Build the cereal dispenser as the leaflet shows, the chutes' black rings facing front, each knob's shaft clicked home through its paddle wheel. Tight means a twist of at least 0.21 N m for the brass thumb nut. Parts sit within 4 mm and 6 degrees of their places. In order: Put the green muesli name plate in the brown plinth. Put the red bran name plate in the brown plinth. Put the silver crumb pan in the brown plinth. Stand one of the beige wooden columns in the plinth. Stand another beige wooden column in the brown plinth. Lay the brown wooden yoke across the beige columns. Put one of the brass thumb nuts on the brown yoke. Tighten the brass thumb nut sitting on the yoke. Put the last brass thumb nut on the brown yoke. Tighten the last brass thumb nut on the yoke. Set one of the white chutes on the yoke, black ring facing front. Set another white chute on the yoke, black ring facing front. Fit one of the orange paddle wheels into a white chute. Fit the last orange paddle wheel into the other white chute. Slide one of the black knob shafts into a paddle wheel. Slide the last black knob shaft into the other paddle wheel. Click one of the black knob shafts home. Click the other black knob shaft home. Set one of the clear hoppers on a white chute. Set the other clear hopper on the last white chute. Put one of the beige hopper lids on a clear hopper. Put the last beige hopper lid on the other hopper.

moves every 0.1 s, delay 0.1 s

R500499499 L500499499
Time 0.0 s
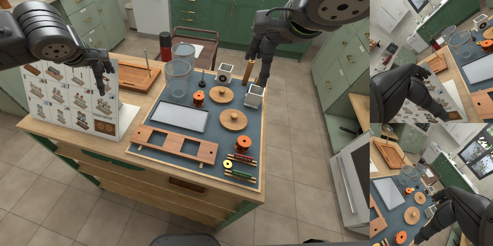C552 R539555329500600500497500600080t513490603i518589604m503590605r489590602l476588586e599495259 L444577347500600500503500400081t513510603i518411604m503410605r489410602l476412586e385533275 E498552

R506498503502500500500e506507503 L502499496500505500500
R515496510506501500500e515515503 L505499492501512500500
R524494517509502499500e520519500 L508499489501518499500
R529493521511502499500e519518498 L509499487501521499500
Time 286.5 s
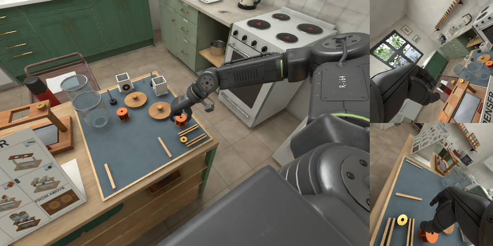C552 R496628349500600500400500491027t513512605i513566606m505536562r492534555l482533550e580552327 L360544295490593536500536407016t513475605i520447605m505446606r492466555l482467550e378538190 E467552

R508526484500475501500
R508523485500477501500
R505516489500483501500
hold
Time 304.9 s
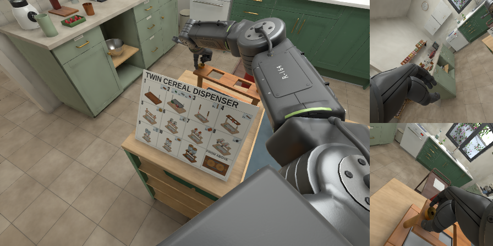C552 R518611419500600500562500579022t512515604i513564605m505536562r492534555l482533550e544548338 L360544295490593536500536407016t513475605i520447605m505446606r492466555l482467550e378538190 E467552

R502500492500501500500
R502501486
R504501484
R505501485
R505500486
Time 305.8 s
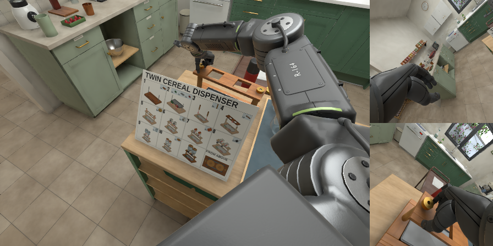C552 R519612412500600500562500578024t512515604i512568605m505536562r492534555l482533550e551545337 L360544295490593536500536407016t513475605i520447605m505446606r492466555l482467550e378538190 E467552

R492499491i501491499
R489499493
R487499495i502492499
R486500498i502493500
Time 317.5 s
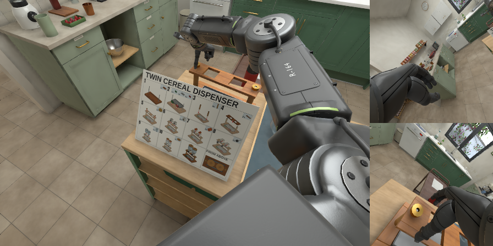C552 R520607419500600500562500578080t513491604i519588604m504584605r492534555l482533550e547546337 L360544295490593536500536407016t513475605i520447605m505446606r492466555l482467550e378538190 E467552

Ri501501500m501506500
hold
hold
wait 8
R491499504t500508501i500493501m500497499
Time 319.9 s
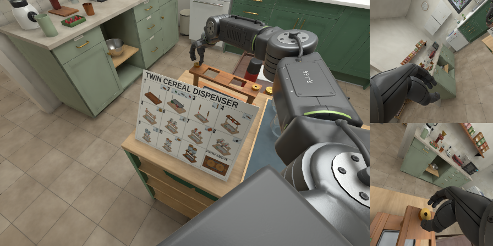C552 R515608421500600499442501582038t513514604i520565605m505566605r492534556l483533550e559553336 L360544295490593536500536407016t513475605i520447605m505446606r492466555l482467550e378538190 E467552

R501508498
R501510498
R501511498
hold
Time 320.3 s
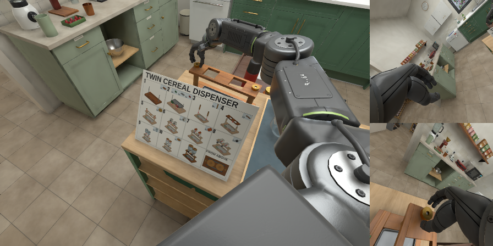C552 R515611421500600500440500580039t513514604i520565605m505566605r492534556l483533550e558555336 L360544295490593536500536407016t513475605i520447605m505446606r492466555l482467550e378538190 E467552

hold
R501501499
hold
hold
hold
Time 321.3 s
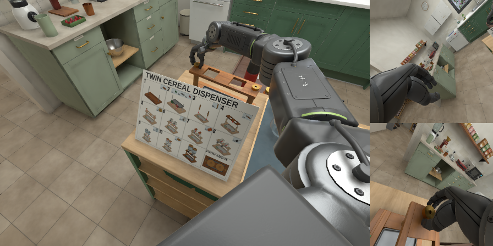C552 R515612422500600500440500580029t513518604i520559605m505560605r492534556l483533550e558556336 L360544295490593536500536407016t513475605i520447605m505446606r492466555l482467550e378538190 E467552

Ri500495500m500495500
Rt500499500i500499500m500495500
Rt500508498i499495499m500496499r500500499
Rt502526491i498487496m499489495r500500498l500500498
Rt505540481i497479492m499482491r500500497
Rt506543477i497478491m499480490l500500498
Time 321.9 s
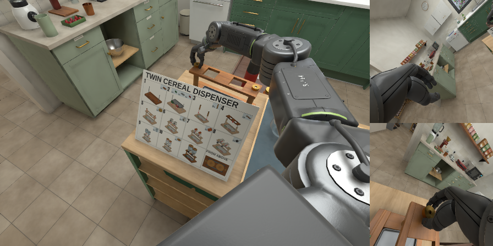C552 R515612421500600500440500580022t512521604i520556605m505556605r492534555l482533549e558556336 L360544295490593536500536407016t513475605i520447605m505446606r492466555l482467550e378538190 E467552

Ri497476490m500479490r500500498l500500498
Rt506542477r500500498
Rm504483491r500500498l501500498
Rt502542477i503473489r500500498
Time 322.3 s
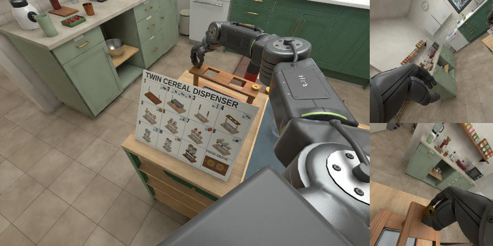C552 R515612422500600500440500580019t517522604i513557605m499551604r492533552l482533547e558556336 L360544295490593536500536407016t513475605i520447605m505446606r492466555l482467550e378538190 E467552

Rt499539479i504475490m505487493r500500498l500500498
Rt497536483i502476491m505488494r500500498l500500498
Rt496535483i500477491r500500498
Rt497537482m501485493r500501498l500501498
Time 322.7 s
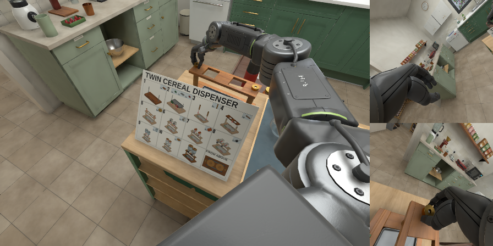C552 R515612422500600500440500580021t515522604i517557606m504554605r492533549l482533545e557556336 L360544295490593536500536407016t513475605i520447605m505446606r492466555l482467550e378538190 E467552

R499499497500503500500t500538481i499477491m499483492
R500499498500510500500t502531487i498482494m500486494
R501499499500517500500t505533486m501484493r500501499l500501499e502490500
R501499499500521500500t507537482i496481493m501482491
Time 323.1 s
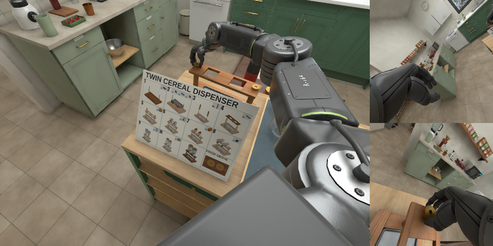C552 R515612421500600500445500583021t508522604i521555605m505556605r492534548l482534543e559555336 L360544295490593536500536407016t513475605i520447605m505446606r492466555l482467550e378538190 E467552

R501499499500522500500t509540479i496479491m499480490r499501499
R501499498500523500500t509534484i496483493m498483492r499501499
R500499498500523500500t511535484m495482492
R501498498500523500500t513534485r500501500
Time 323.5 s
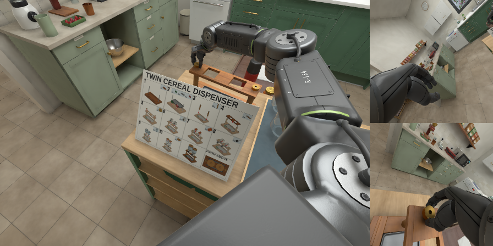C552 R515612421500600500467500594020t505522603i521554605m508556605r491535547l482535542e559551336 L360544295490593536500536407016t513475605i520447605m505446606r492466555l482467550e378538189 E467552

R501498499500523500500t513531487i497485495m498484493e488491502
R501499499500523500500i497484494
R500499499500523500500t510534484i497482493
R500499498500523500500t509538481i497479492m499482491
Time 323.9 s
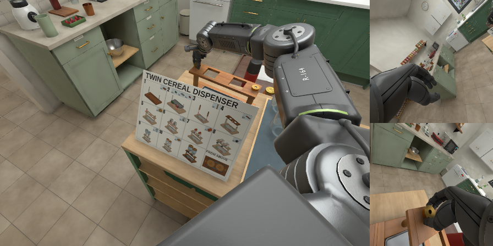C552 R515613421500600500491500600021t511521604i520556605m506555605r491536547l482535542e556549336 L360544295490593536500536407016t513475605i520447605m505446606r492466555l482467550e378538189 E467552

R499499498500523500500t509541477i497477490m499481490
R499499499500523500500t509542476i496476490m498480490
R498499498500523500500m497479489
R498499498500523500500t512542476
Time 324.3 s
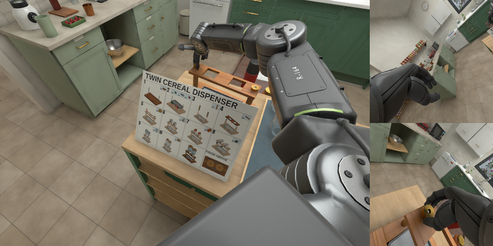C552 R515613422500600500516500599021t509522604i521555605m510555605r491536547l482535542e551549337 L360545295490593536500536407016t513475605i520447605m505446606r492466555l482467550e377539189 E467552

R499499498500523499500
R500499499500523500500i502474489m504485492
R499498499500523500500t501542476m505488493
R498498500500523500500
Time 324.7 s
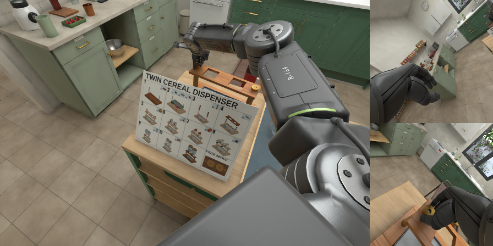C552 R515613421500600500541500591019t520522604i517557606m503551604r491536547l482535542e545550338 L360544295490593536500536407016t513475605i520447605m505446606r492466555l482467550e377539190 E467552

R497499501500523500500t498542476m500485492
R497499501500523500500
R498499500500520500500
Rt511542476i495478490m496480489
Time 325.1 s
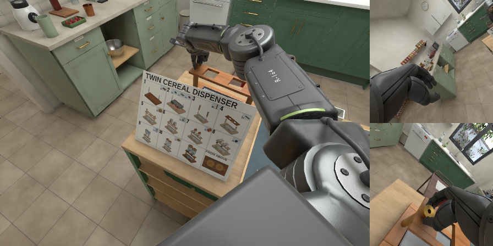C552 R515613422500600500562500578020t507522603i521554605m509555605r491536547l482535542e535553338 L360545296490593536500536407016t513475605i520447605m505446606r492466555l482467550e378538190 E467552

hold
Rt517542477i495480491m496478489
hold
Rt517542476i497478491m499479490
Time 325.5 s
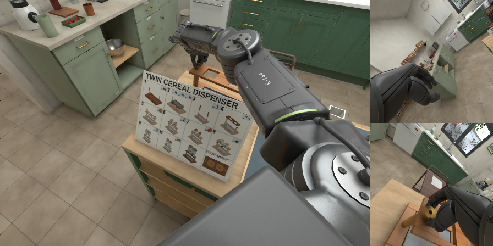C552 R515613422500600500569500573020t507522604i518555605m503555605r491536547l482535542e533554337 L360545295490593536500536407016t513475605i520447605m505446606r492466555l482467550e378538189 E467552

Ri500475489m503483491
R501499499500500500500t508543475m504485493
hold
Rm499484491
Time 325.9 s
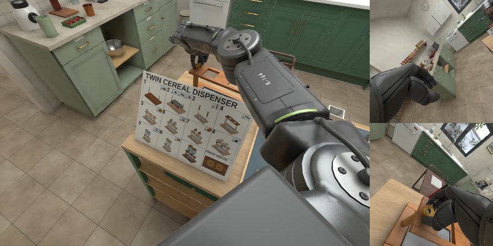C552 R515613422501600500569500573020t514521604i523555605m505553605r491536547l482535542e532554338 L360544296490593536500537407016t513475605i520447605m505446606r492466555l482467550e377539190 E467552

hold
Ri492478490
hold
Rt508537482i492482492m501486493
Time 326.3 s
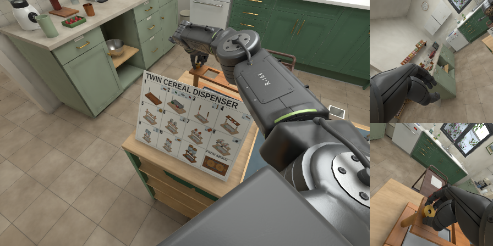C552 R515613422501600500569499572019t512521604i527552604m504553604r491536547l482535542e533554338 L360545296490593536500536407016t513475605i520447605m505446606r492466555l482467550e378539190 E467552

Rt503515496i494494498m500494498
Rt501500500i499502500m499500500
Rt501499500i500502500m499500500
Rt501499500i501502500m500501500
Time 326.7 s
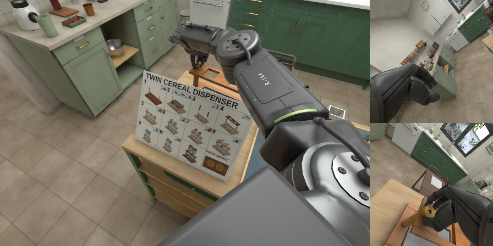C552 R515613422501600500569499572023t511519604i525554605m503555605r491536547l482535542e533554337 L360545295490593536500536407016t513475605i520447605m505446606r492466555l482467550e378539190 E467552

R500500498t501499499i500503500m500502499
Rt502496499i500505500m500505499r500500501l500500501
Rt502492500i498510500m501512500r500499503l501498502
Rt501494501m502510501l500499503
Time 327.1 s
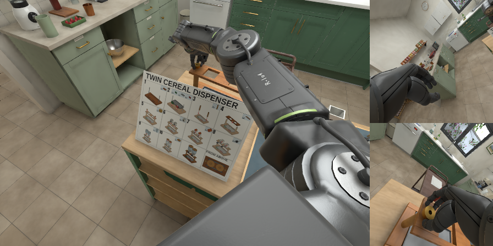C552 R515613422501600500569500573030t512516604i525559605m503559604r492536547l482535543e533554337 L360545295490593536500536407016t513475605i520447605m505446606r492466555l482467550e378539189 E467552

Rt500498501i497505501m502505501r500498505l501498503
Rt500501500i497502500m501500500r500500504l500499504
Ri497500500r500500503
Rt500501500r500500502l500500503
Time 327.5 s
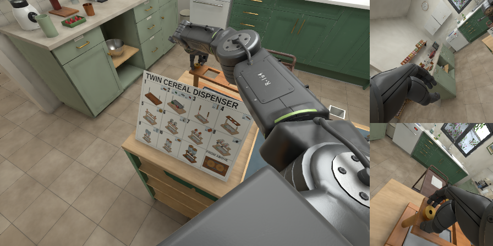C552 R515613422501600500569500573041t512512604i521566605m505566605r492534553l482533547e533554337 L360545295490593536500536407016t513475605i520447605m505446606r492466555l482467550e378539189 E467552

Rr500500502
hold
Rr500500501
Rr500499501
R501498498
R501490498500500501500
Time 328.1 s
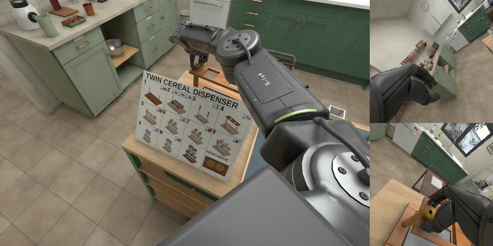C552 R515613422501600500569500573040t512513605i520565605m505566605r492534556l482533550e533554337 L360545295490593536500536407016t513475605i520447605m505446606r492466555l482467550e378539189 E467552

R501482497
R502482497
R502488497500498501500
R502494498500483500500
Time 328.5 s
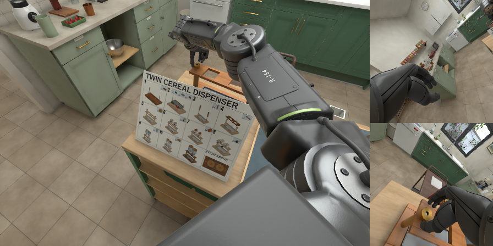C552 R515609421500600500568500573040t512513605i520565605m505566605r492534556l482533550e535551337 L361545295490593536500536407016t513475605i520447605m505446606r492466555l482467550e378539189 E467552

R501498498500465500500
R502499498500451500500
R502499498500443501500e553495496
R502498498500440501500
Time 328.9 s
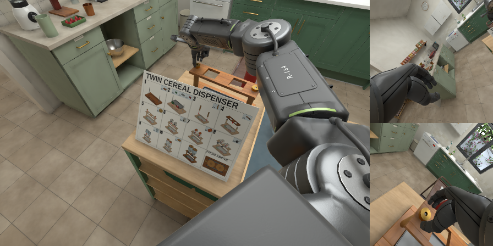C552 R515609421500600499530501595040t512513605i520565605m505566605r492534556l482533550e550548337 L360545295490593536500536407016t513475605i520447605m505446606r492466555l482467550e378539189 E467552

R501498498501439501500
R501499499501439501500
R501498500501440501500
R502498501501441501500
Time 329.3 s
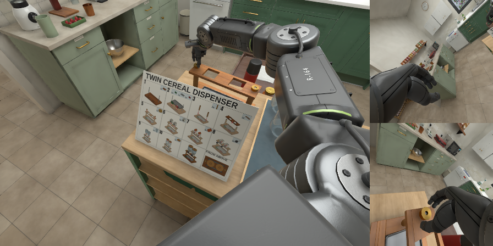C552 R514608421501600498465502594040t512513605i520565605m505566605r492534556l482533550e559551336 L360545295490593536500536407016t513475605i520447605m505446606r492466555l482467550e378539190 E467552

R502498501501443502500
R501500499502455502500
R500502497502472502500
R499505496
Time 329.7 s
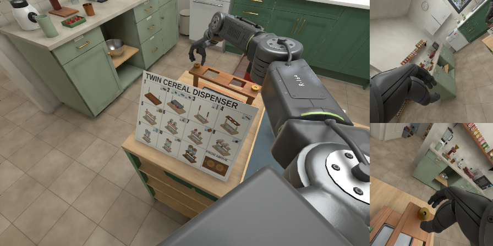C552 R515608421500600499423501564040t512513605i520565605m505566605r492534556l482533550e551557337 L360545295490593536500536407016t513475605i520447605m505446606r492466555l482467550e378538189 E467552

R500507497
R501509497
R501511498
R501509498
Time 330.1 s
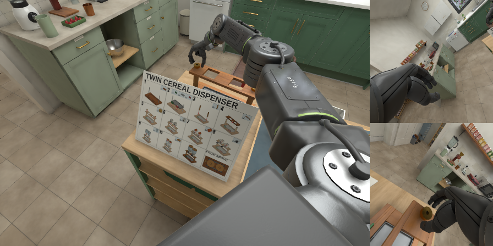C552 R515611421500600500421500561040t512513605i520565605m505566605r492534556l482533550e549559337 L360545295490593536500536407016t513475605i520447605m505446606r492466555l482467550e378539189 E467552

hold
hold
hold
hold
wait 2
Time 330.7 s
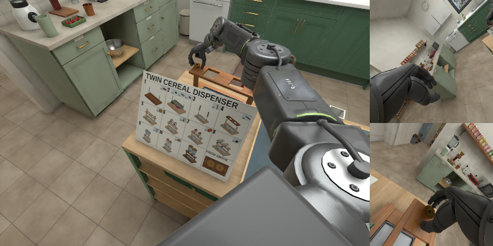C552 R515613421500600500421500561040t512513605i520565605m505566605r492534556l482533550e548560337 L360545295490593536500536407016t513475605i520447605m505446606r492466555l482467550e378539189 E467552

R500499497
R499499497
hold
hold
Rt500501500i500499500
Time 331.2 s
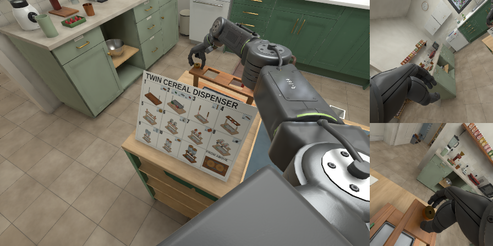C552 R515613421500600500421500561040t512513605i520565605m505566605r492534556l482533550e549559337 L360545295490593536500536407016t513475605i520447605m505446606r492466555l482467550e378539189 E467552

Rt500505500i500495500m500496500
hold
Rt500505500i500495500m500496500
Rt500504500i500496500m500496500
Rt500504500i500496500m500496500
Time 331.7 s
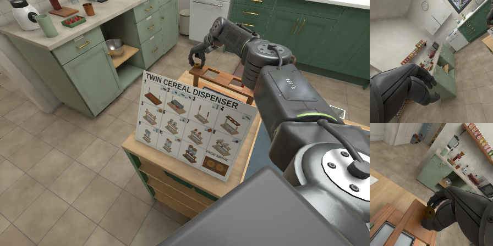C552 R514613421500600500421500561029t513518605i520559605m505561605r492534556l482533550e549559337 L360545295490593536500536407016t513475605i520447605m505446606r492466555l482467550e378539189 E467552

Rt500504500i500496500m500496500
Rt500499500i500498500m500496500
Rt500503499m500499500
Rt502522493i498491497m500492496r500500498l500500499
Rt504537484i497483494m500484493l501500498
Rt506543476i497478491m499480490r500500497
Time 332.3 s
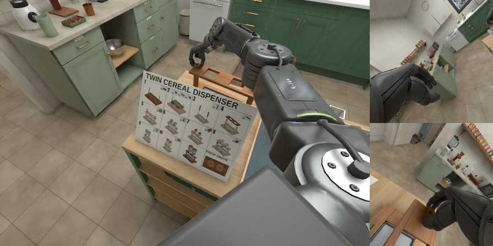C552 R515613421500600500421501561023t512521604i520556605m505557604r492534555l482533549e549560337 L360545295490593536500536407016t513475605i520447605m505446606r492466555l482467550e378539189 E467552

Rt506542477l501501498
Ri497477491m501480491r500500498l501500498
Rr500500498l500500498
Rt505538480i496479492m502484493r500500498l500500498
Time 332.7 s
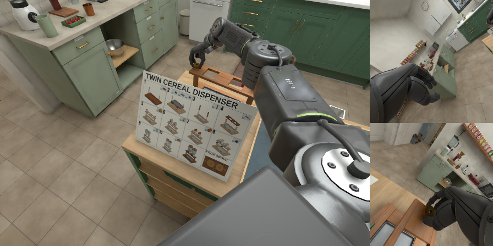C552 R515613421500600500421500561021t512523604i521556605m505556604r492533552l483533546e548559337 L360545295490593536500536407016t513475605i520447605m505446606r492466555l482467550e378539189 E467552

Rt506541477i495478491m498481491r500500498l500500498
Rt507542476r500500498
Rt506541477r500501498l500501499
Rt504535484i500480493m502485494r500501498l500501499
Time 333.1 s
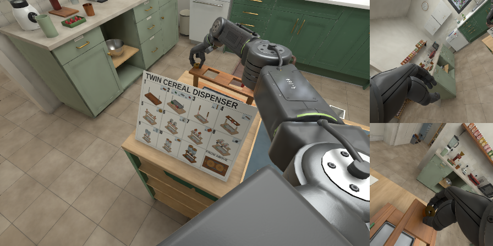C552 R515613421500600500421500561021t513522604i517557605m502555604r492533549l482533544e549560337 L360545295490593536500536407016t513475605i520447605m505446606r492466555l482467550e378539190 E467552

R501499498500505500500t503531487i501482494m502488495
R500499498500512500500t503534484i500480493m502486494r500501499l500501499
R500499497500518500500t504538480i497479491m501484492e523491498
R500499497500521501500t505541477i496477491m501482491
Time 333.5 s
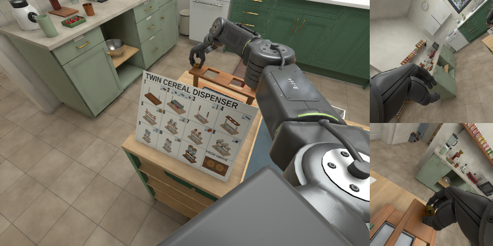C552 R515613421501600500425501567021t513522604i522556605m504555605r492535548l482534543e553558336 L360545295490593536500536407016t513475605i520447605m505446606r492466555l482467550e378539189 E467552

R500499497500523501500t505538481i496480492m500483492r499501499
R499499497500523501500t505533486i495483494m500485494
R499499497500523500500t507534485m499484493
R500499498500523500500t508531487i495485495m500485494
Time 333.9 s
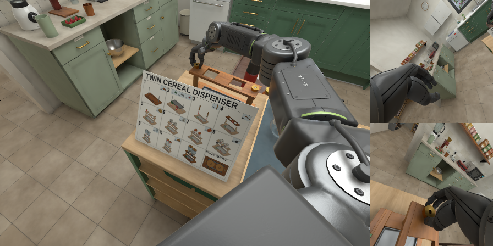C552 R514613421500600500444500583021t509523604i522555605m505557605r491536547l482535543e559555336 L360545295490593536500536407016t513475605i520447605m505446606r492466555l482467550e378539189 E467552

R500499498500523500500t509534484i495482493m500484492
R500499498500523500500t509538480i495480491m500482491r500501500
R500499498500523500500t509541477i496477490m500480490
R500499498500524500500
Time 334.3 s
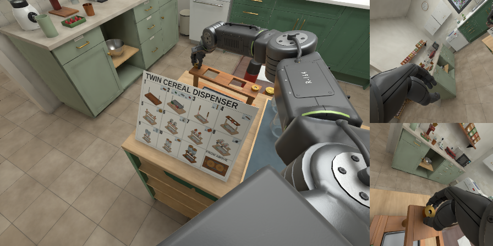C552 R515613421500600499466500594021t511523604i520556605m505557604r491536547l482535543e559552335 L360545295490593536500536407016t513475605i520447605m505446606r492466555l482467550e378538189 E467552

R500498498500524500500e489491502 Le500500501
R499498497500524500500t510541477m496479490
R499498497500523500500
R499498498500523500500t514541476i489480490m493477489
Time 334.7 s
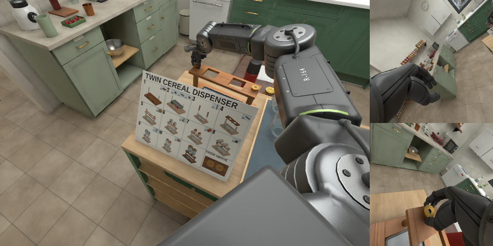C552 R515613421499600499492501600018t507524603i527552604m511558604r491536547l482535543e556549336 L360544295490593536500536407016t513475605i520447605m505446606r492466555l482467550e378538189 E467552

R499498498500523500500
R499498498500524500500t517541476i489480491
R499498498500524500500
R500498498500524500500t518541475i491478490
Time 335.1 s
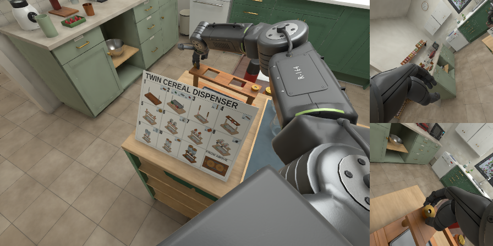C552 R515613421499600500517500598020t508523604i522555605m510557604r491536547l482535543e552548337 L360544295490593536500536407016t513475605i520447605m505446606r492466555l482467550e378538189 E467552

R499499497500523500500
R498499497500523500500i499475489m496480490
R496499498500523500500t503543475m496483491
R495498499500524500500t498542476m497485492
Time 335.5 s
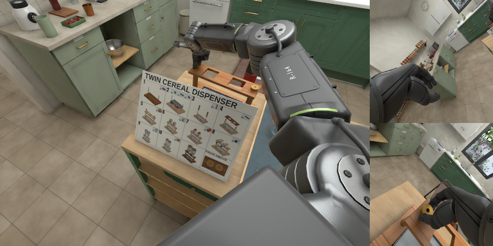C552 R515613421499600500542501591019t526523604i515556605m506552603r491536547l482535543e545550338 L360544295490593536500536407016t513475605i520447605m505446606r492466555l482467550e377538190 E467552

R495498499500524499500t494540477m500488494
R496498500500523500500t493539478i504475489m501490495
R496498500500518500500t492539478
Rt492540477m501488494
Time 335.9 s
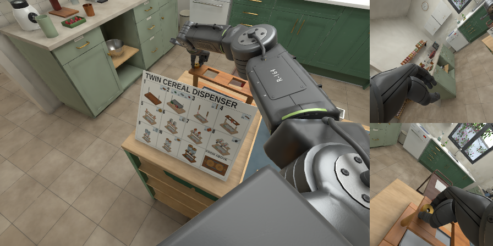C552 R515613421500600500563500577018t525524604i518558606m503551603r491536547l482535543e536552338 L360544296490593536500536407016t513475605i520447605m505446606r492466555l482467550e377538190 E467552

hold
R499499500500502500500t499540477i494475489m501484492
Ri493477490m499480490
hold
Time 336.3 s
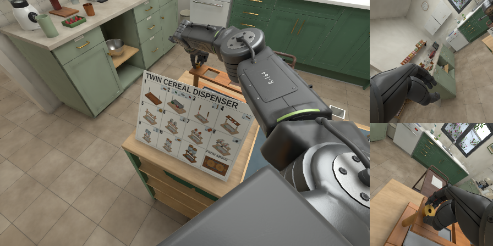C552 R514613421500600500569500573020t510524604i521557605m504557605r491536547l482535543e534553337 L360545295490593536500536407016t513475605i520447605m505446606r492466555l482467550e378538190 E467552

Rt508534484i496479492m501482492
Rt503517495i497491497m501492497
Rt499500500i499501500m500500501
Rt499500499i500501500m500501500
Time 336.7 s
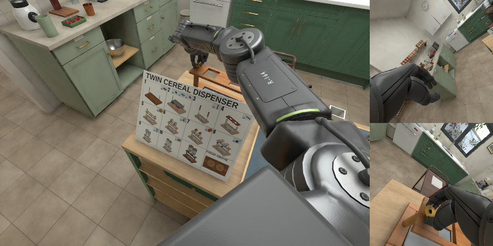C552 R514613421500600500569500573022t510522604i521557605m504557605r491536547l482535543e534553337 L360545295490593536500536407016t513475605i520447605m505446606r492466555l482467550e378538189 E467552

Rt500500499i500502500m500502500
Rt500499500i500502500m500502500
Rt500497500i500504500m500504500
Rt502490500i499509500m501509500r500498502l500500502
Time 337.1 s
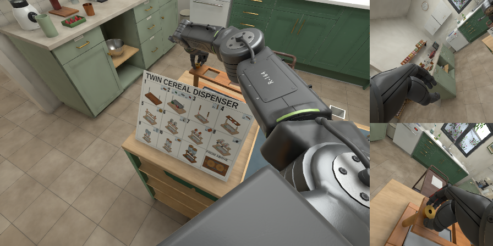C552 R515613421500600500569500573028t509520604i521561605m503561605r491536547l482535543e534553337 L360545295490593536500536407016t513475605i520447605m505446606r492466555l482467550e378538189 E467552

Rt502492500i499507500m501507500r500499502l500499503
Rt502495500i499502500m501503500r500498505l501498505
Rm501499500r500499503l500499503
Rt501500501l500500503
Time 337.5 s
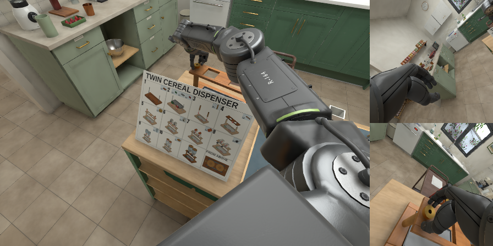C552 R515613421500600500569500573041t512512604i520566605m505567605r491534552l482533547e534553337 L360545295490593536500536407016t513475605i520447605m505446606r492466555l482467550e378538189 E467552

Rr500500502l500500501
Rt501501500l500500501
Rl500500501
Rr500500502
Rl501500501
hold
R502493498r500500501
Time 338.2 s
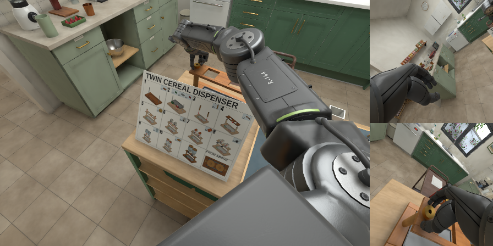C552 R515613421500600500569500573040t513513604i520566606m505566605r492534555l482533550e534553337 L360545295490593536500536407016t513475605i520447605m505446606r492466555l482467550e378538189 E467552

R502485499e498490500
R502484499
R501488498
R501494498500487500500
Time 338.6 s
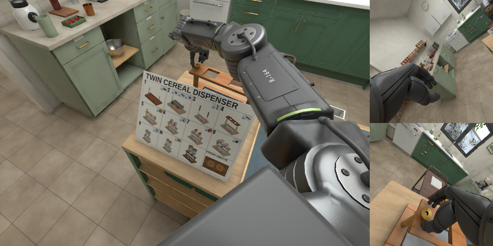C552 R515609421500600500569500573040t513513604i520566606m505566605r492534556l482533550e535550337 L360545295490593536500536407016t513475605i520447605m505446606r492466555l482467550e378539189 E467552

R501497499500469500500
R502499498500454500500
R502499498500445500500
R502499497500441501500
